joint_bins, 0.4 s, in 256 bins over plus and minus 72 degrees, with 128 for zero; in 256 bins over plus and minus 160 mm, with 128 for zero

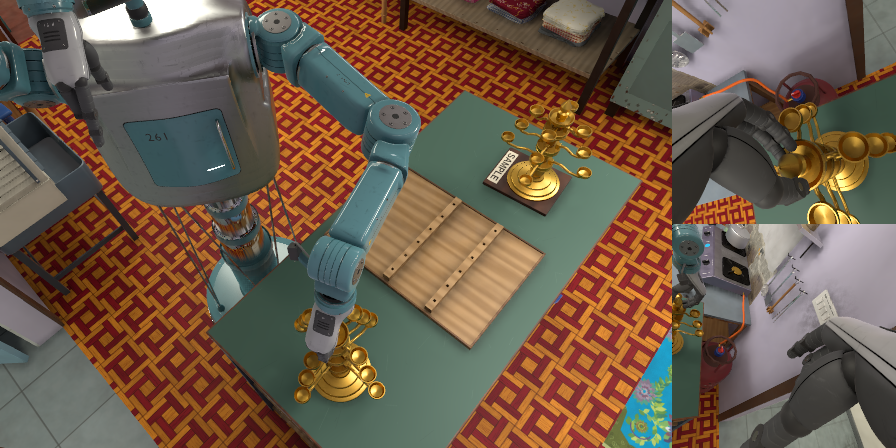R joints 148 20 -80 107 -68 100 -89, 287 -30 1455, 0 0 -100, 100 0 0, 72, tips 15 -12 123, 15 105 124, 6 43 74. L joints 82 39 -76 74 79 -80 3, 545 250 1102, -32 20 -93, -79 48 38, 31, tips 15 -24 125, 24 -69 125, 6 -70 126. Torso joints 445. Base. Camera 865 263 1939, -54 3 -84, 15 99 -7

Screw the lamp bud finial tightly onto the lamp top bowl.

128 128 128 129 128 128 128 192 128 128 128 128 128 128 128 128 128 129 129 125 136 111 116 219 81 128 128 128 128 128 128 128 128 128 129 128 128 128
